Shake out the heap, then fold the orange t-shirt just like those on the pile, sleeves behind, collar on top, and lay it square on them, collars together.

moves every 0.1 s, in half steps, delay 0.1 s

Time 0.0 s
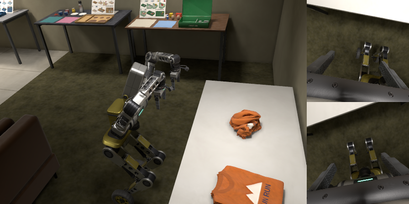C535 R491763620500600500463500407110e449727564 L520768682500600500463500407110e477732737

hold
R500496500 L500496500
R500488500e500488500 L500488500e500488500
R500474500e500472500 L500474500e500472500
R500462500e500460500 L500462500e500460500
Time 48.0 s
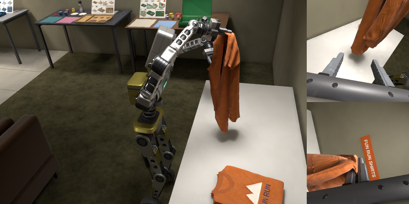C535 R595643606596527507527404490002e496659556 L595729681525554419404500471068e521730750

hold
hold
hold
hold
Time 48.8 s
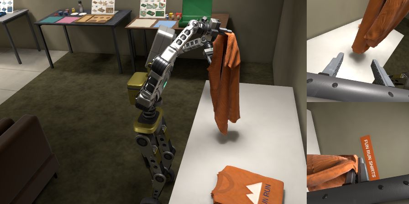C535 R595643606596527507527404490002e496659556 L595729681525554419404500471068e521730750

hold
hold
hold
hold
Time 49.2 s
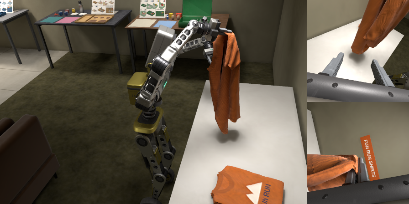C535 R595643606596527507527404490002e496659556 L595729681525554419404500471068e521730750

hold
hold
R507504481500514500500 L489510470511496504500
R515510465500526500500 L475520441519492507500
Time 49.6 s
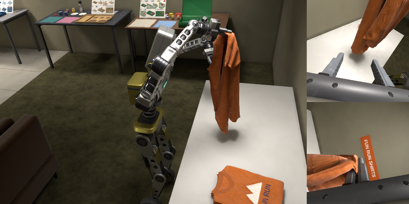C535 R596643605596527503527404489002e496658557 L594730679525556421405500470068e521730750

R517512455500532500500e512502517 L470524430521490508500
R515510456500532500500 L471522432522490510500
R516512458500532500500 L472522434522490510500
R514512458499532498500 L471522432522490510500
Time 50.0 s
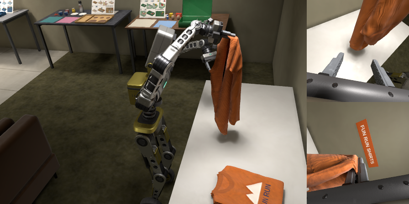C535 R599646596594527481524405483002e498659561 L588735663526570434407499462068e527725748

R514512458499532498500 L469522433522490510500
R514510458499532498500 L469522433522490510500e556446468
R514512458500534500500 L472522434522488510500
R512512459500534500500 L472520434519488507500
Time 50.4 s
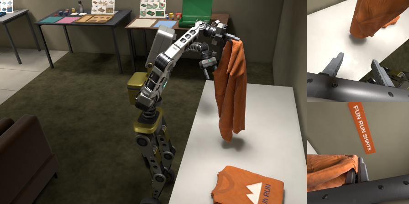C535 R602648587587527458519404477002e502660568 L581740649526582449411500455068e540713741

R507512462500534500500 L472510429504484500500
R501512462500536500500 L477496425492480493500
R494512463499536498500 L477490425486478489500e532452455
R493514466499536498500 L479490424483476488500e532448448
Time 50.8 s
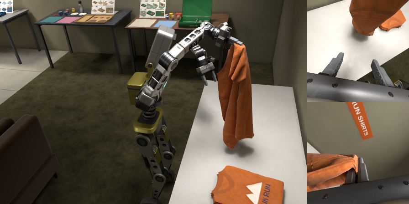C535 R603651578573527437512404473002e507663575 L576740633536580452418502443068e549703731

R495514465500536500500 L479490424482476489500e533446437
R495514465500536500500 L479490424482476489500
R495514465499536498500e547538531 L477490425483478488500
R494512468499534498500e551550534 L477490425483478488500
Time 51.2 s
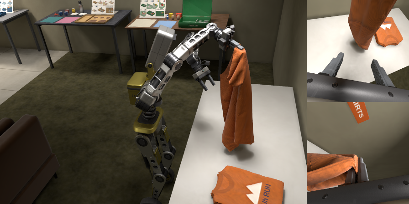C535 R602654571554527420505404471002e515669582 L571738616551570450429502430068e557691714

R495508480500522500500e532536527 L485488432483476486500
Re512512512 L491488441485474482500
L491486447487472482500
L491486447487472482500
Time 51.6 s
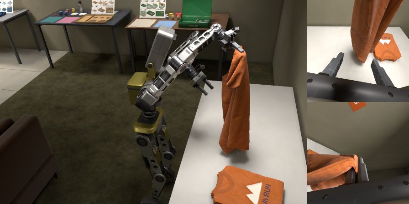C535 R601656568545527415502404471002e519674586 L568736603568557455444502417068e560681689

L491486447485474482500
L491488451488476483500
L494492472493486490500
L498496490
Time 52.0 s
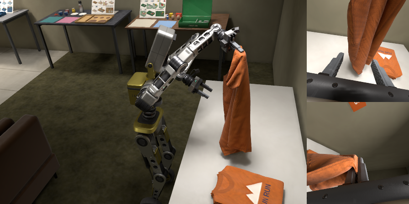C535 R601656568546527415502404471002e519674586 L567733593581546463458501409068e558677668

L501498502499500498500
L501500502
L500500500500500500500
hold
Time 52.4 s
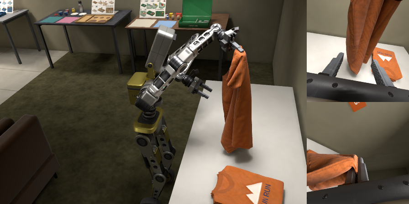C535 R601655568546527415502404471002e519674586 L567733593581545463458500409068e557677668

hold
L501502502
R500500500 L501502502
L501500502
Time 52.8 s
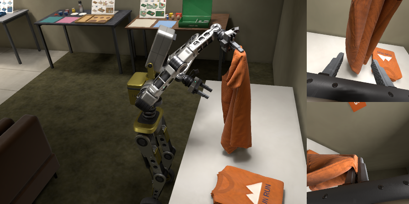C535 R601656568546527415502404471002e519674586 L567733593581545463458500409068e558677668

hold
hold
hold
hold
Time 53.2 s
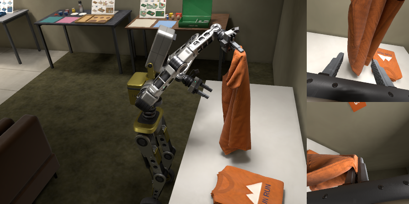C535 R601656568546527415502404471002e519674586 L567733593581545463458500409068e558677669

hold
hold
hold
hold
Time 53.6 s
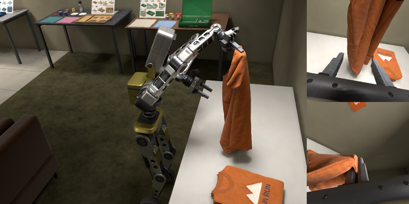C535 R601656568546527415502404471002e519674586 L567733593581545463458500409068e558677669

hold
hold
hold
hold
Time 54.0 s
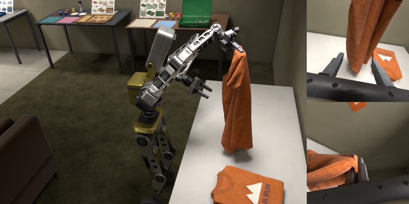C535 R601656568546527415502404471002e519674586 L567733593581545463458500409068e558677669

hold
hold
hold
hold
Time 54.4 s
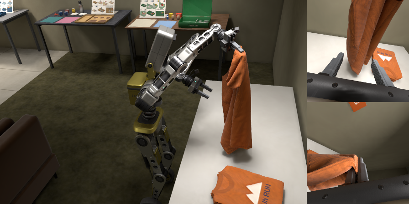C535 R601656568546527415502404471002e519674586 L567733593581545463458500409068e558677669

hold
hold
hold
hold
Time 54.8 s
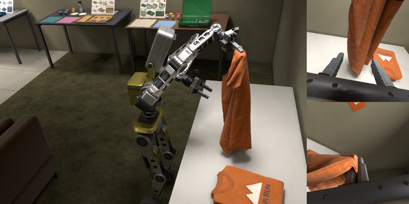C535 R601656568546527415502404471002e519674586 L567733593581545463458500409068e558677669

hold
hold
L531508490498500496500
L560514482497500493500e514516502
L573516478497500493500e516520502
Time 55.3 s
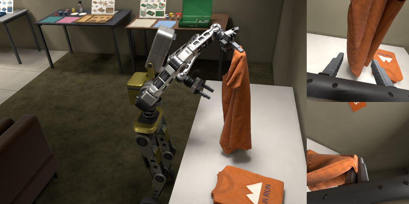C535 R601656568546527415502404471002e519674586 L573735591582543463458500409068e559679669

L572516479497500493500e517522499
L570516479496500491500e519526498
L565514479497500493500e516524497
L541508488498500496500
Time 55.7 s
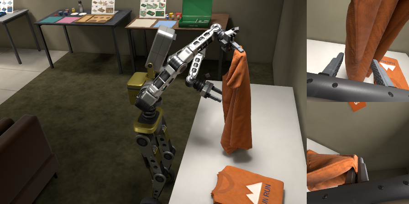C535 R601656568546527415502404471002e519674586 L589738587585537462459501409068e563684668

L514502496
hold
hold
hold
